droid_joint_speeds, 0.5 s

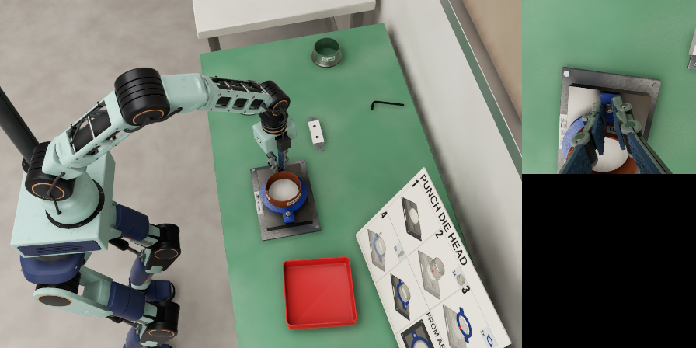R joints 5 43 26 94 -25 48 93, 547 126 67, 0 -1 -100, 88 48 0, 12. Torso joints 340. Base. Camera 561 -768 1446, -4 53 -85, 100 -5 -8

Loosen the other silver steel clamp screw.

[0.32, 0.16, 0.50, 0.00, -0.48, 0.15, -1.91, 0.96, 0.000, 0.000, 0.000, 0.000]
